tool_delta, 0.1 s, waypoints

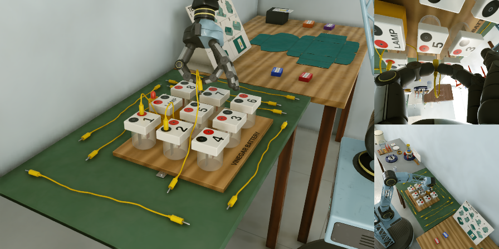R 39 421 980, -5 86 -51, 95 -11 -28, 5, tips 0 -16 159, 30 95 176, 0 12 161, -30 95 176. Base. Camera 598, 0 50 87, 100 0 0

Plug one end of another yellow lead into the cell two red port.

R399462516493501465495t500509494i500500500m500486491r500501500 B500500500
